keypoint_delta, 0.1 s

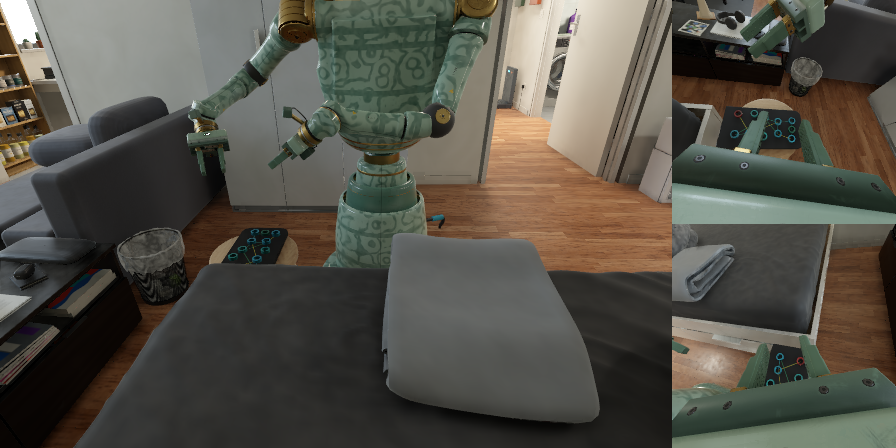R -364 344 1000, 24 59 -77, -96 1 -29, 43. L -188 342 1037, -77 60 23, 28 -1 96, 44. Camera 1107, -2 47 88, 100 5 0

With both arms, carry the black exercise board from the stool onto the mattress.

R500521500 L500522500499499500500499500
